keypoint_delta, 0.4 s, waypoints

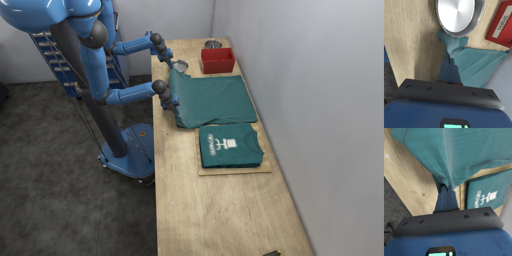R -62 972 810, 37 93 5, 92 -37 13, 3. L -117 972 1229, 37 93 5, 92 -38 12, 2. Base. Camera 1991, 2 81 58, 100 -3 0

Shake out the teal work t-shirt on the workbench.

R469532498488503497480509496 L470532497479509498486503499
